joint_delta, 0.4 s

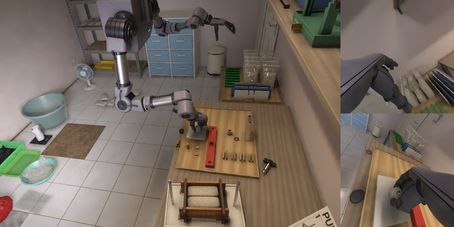R joints -8 11 110 42 -80 -56, 380 -230 47, 0 0 -100, 50 87 0, 25, tips 15 28 124, 22 69 125, 5 68 125, -12 41 57, -27 39 52. L joints -8 51 132 19 -57 39, 499 380 347, 43 0 -90, -90 0 -43, 96, tips 15 12 123, 26 -105 124, 5 -106 125, -16 -106 122, -40 -102 103. Torso joints 558. Base. Camera 503 -1161 872, -22 77 -61, 97 21 -8

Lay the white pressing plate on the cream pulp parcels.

R475646576562558690485t505537484i498479494m500480492r500501499l500501499 L500502500500501501500t500500500 B500500500
